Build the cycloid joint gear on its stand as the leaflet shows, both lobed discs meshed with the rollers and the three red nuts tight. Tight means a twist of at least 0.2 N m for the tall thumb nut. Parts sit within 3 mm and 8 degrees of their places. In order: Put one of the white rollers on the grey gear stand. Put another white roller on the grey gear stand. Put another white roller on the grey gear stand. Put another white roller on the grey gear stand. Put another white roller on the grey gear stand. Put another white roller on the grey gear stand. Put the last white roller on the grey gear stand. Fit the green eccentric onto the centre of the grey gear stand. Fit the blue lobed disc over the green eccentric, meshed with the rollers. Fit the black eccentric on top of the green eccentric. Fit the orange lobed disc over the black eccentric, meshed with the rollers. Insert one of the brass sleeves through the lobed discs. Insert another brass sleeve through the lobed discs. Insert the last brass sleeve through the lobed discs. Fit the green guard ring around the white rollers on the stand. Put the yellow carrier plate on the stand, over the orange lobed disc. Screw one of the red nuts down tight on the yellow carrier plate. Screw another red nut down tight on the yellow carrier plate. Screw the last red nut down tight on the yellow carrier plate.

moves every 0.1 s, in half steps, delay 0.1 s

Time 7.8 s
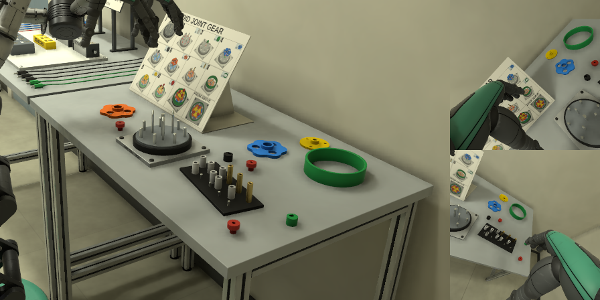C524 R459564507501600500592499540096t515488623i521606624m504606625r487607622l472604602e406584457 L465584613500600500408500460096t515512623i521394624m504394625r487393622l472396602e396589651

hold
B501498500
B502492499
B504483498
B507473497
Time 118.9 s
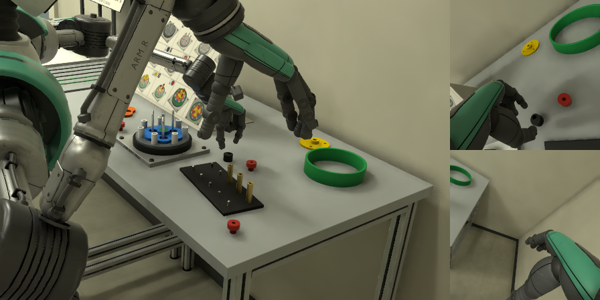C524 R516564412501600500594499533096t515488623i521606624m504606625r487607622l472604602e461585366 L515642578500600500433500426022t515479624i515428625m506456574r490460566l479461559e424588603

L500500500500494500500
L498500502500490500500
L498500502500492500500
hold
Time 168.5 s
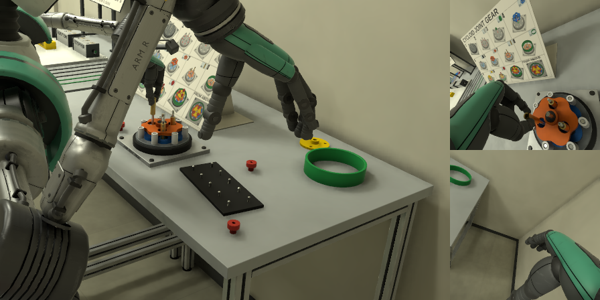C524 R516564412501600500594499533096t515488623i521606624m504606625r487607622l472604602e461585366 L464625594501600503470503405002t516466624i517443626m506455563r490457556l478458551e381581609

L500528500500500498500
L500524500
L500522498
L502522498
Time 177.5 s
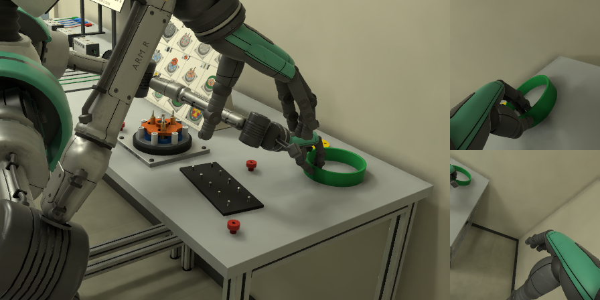C524 R516565412501600500594499533096t515488623i521606624m504606625r487607622l472604602e461585366 L566648559537589526427545449003t515462624i523444625m507444625r490460561l479460555e455601573

L500474500
L500462500r500499497l500499498
L498456498
L498468500
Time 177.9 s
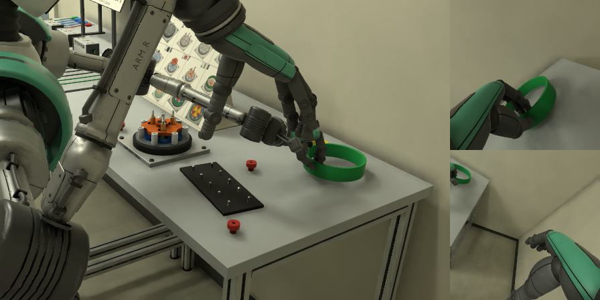C524 R516565412501600500594499533096t515488623i521606624m504606625r487607622l472604602e461585366 L566643559537589526427545448003t515462624i523443625m506444625r490459558l479460553e455599574

Li499509496r500499499l500499499
L500498500
hold
Lr499499499l500499499
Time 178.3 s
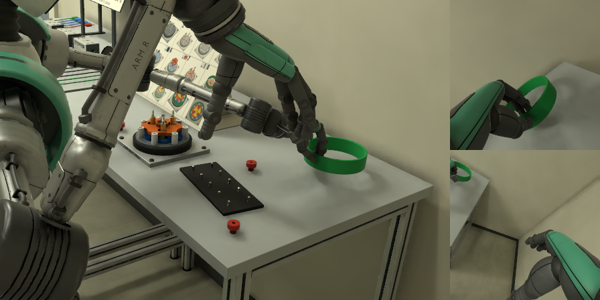C524 R516565412501600500594499533096t515488623i521606624m504606625r487607622l472604602e461585366 L566640559537589526427545448003t515462624i523443625m506444625r490458557l478459552e455598575

hold
L500496498
hold
hold
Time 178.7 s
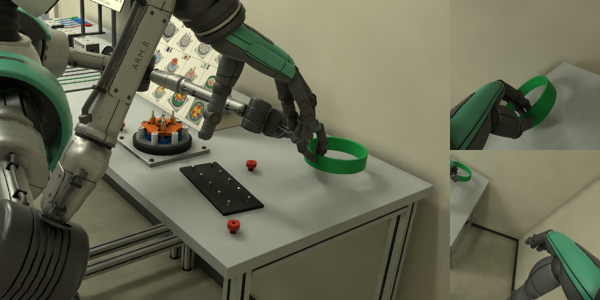C524 R516565412501600500594499533096t515488623i521606624m504606625r487607622l472604602e461585366 L566639559537589526427545448003t515462624i523443625m506444625r490458556l478458551e455598574

hold
L459486507502484500500
L415472512502468500500e481492531
L389464516502460500500e476490538
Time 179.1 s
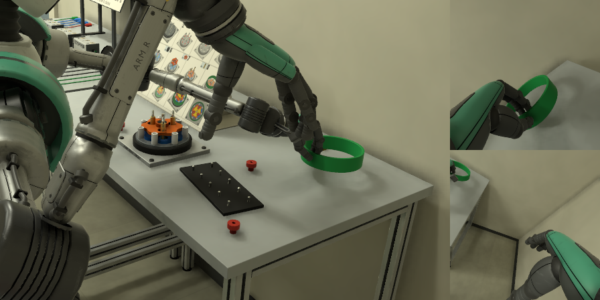C524 R517565412500600500594500533096t515488623i521606624m504606625r487607622l472604602e461585366 L558637560534589530433546442003t515462624i523443625m506444625r490458556l478458551e453598578

L387462518502458502500e479492532
L387466518500458502500e482498525
L393468517500458502500e483498521
L411472514500466502500t501483494r500499500e488498514
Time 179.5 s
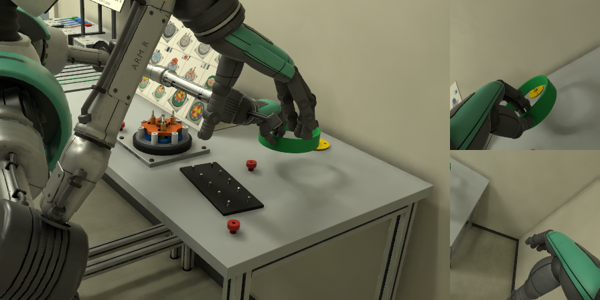C524 R516564412501600500594499533096t515488623i521606624m504606625r487607622l472604602e461585366 L535630563525589538452546425003t515462624i523443625m506444625r490458556l478458551e448597584

L431478509503474504500e495490509
L446482505502478502500e508432511
L446482507500478502500e513378508
L431476513500472502500e508342499
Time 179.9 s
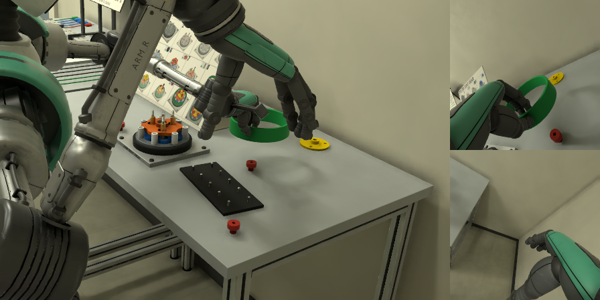C524 R516565412500600500594499533096t515488623i521606624m504606625r487607622l472604602e461585366 L523627565518589542464546419003t515462624i523443625m506444625r490457556l478458551e448585586

L411470516501466504500e498340486
Re500502500 L396464521503460504500e488348474
L388464522503456504500e479370471
L388462522501456504500e471386470
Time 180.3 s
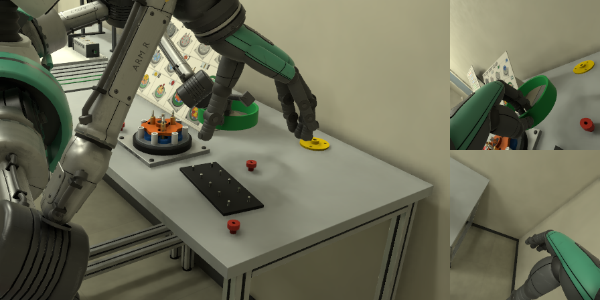C524 R516564412501600500594499533096t515488623i521606624m504606625r487607622l472604602e461585366 L503620568507589546485546413003t515462624i523443625m506444625r490457556l478458551e446556583

L386466520501456504500e466406475
L391488517501458504500e472436480
L401522516501460504500e488460478
L429546513501470504500e505484479
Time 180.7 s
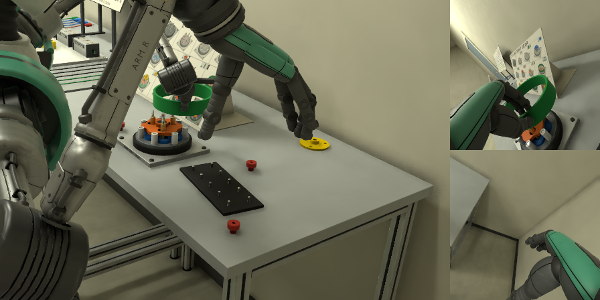C524 R516565412500600500594499533096t515488623i521606624m504606625r487607622l472604602e461585366 L481619571493589545509546412003t515462624i523443625m506444625r490457556l478458551e441542579

L463552508502484502500e518504483
L486546502
L496534501500496502500
L498518500
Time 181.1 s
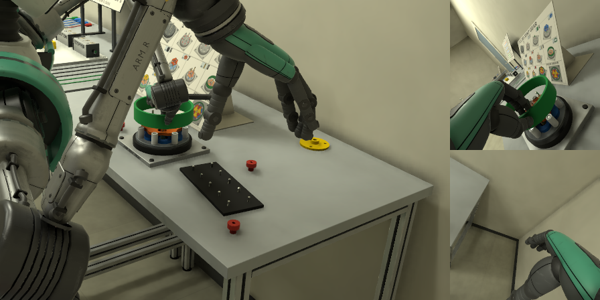C524 R516565412501600500594499533096t515488623i521606624m504606625r487607622l472604602e461585366 L476628572489588545515547413003t515462624i523443625m506444625r490457556l478458551e444544577

L498508500
hold
hold
L500502500
L500506500498502498500
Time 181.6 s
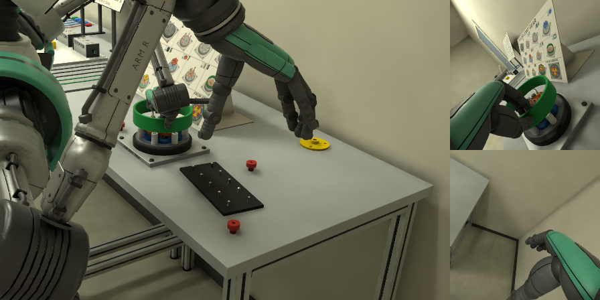C524 R516564412501600500594499533096t515488623i521606624m504606625r487607622l472604602e461585366 L476629572489589545516546413003t515462624i523443625m506444625r490457556l478458551e445544577

L500518500
L498528498
L498534498
L500532500
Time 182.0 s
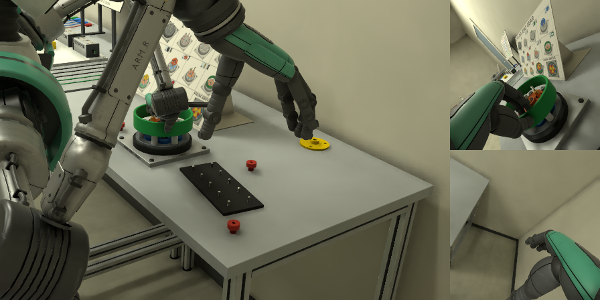C524 R516564412501600500594499533096t515488623i521606624m504606625r487607622l472604602e461585366 L475634572490589544515545412003t515462624i523443625m506444625r490457556l478458551e447547577

L500522500
L500512500
hold
hold
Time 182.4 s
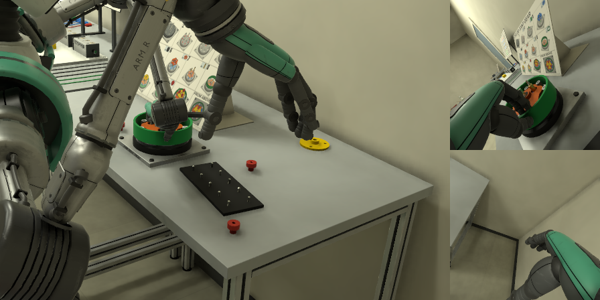C524 R516565412501600500594499533096t515488623i521606624m504606625r487607622l472604602e461585366 L476638572490589544515545412003t515462624i523443625m506444625r490457556l478458551e448550576

hold
L500502500500500502500
L500504500
L500506500502500502500
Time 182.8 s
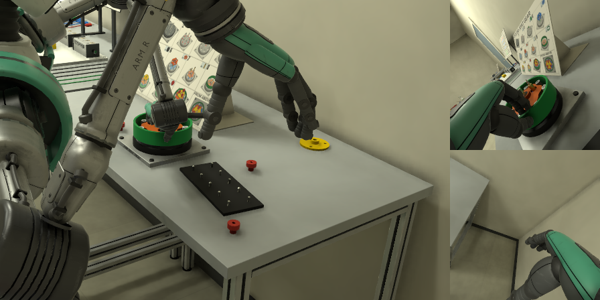C524 R516564412501600500594499533096t515488623i521606624m504606625r487607622l472604602e461585366 L476639572489589544515545412003t515462624i523443625m506444625r490457556l478458551e449550576

L500504500502500502500
L500504500
L500504498
hold
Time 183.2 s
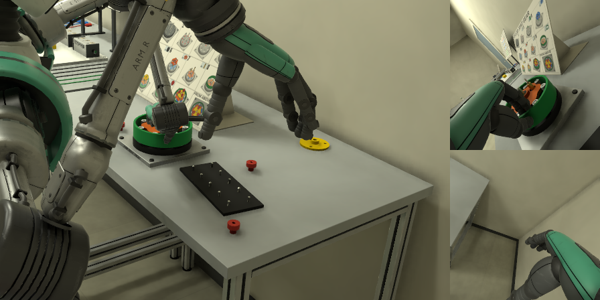C524 R516565412501600500594499533096t515488623i521606624m504606625r487607622l472604602e461585366 L476640572488589545515546413003t515462624i523443625m506444625r490457556l478458551e449551576

hold
hold
L500502502494500499500
L500504502489500498500
Lt500484494m500509496
